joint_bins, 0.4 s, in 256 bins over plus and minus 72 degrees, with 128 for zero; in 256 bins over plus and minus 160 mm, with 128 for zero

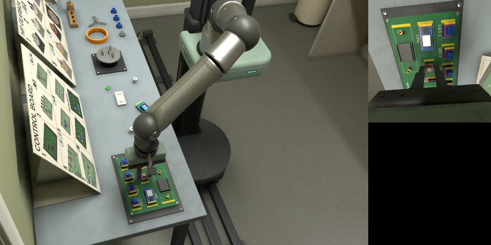R joints 16 58 -44 83 45 57 108, 486 -410 39, 0 0 -100, 0 -100 0, 23. Torso joints 529. Base. Camera 1128 -618 1087, -59 29 -76, 31 94 11

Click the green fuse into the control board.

128 127 128 129 128 128 128 60 128 128 128 128
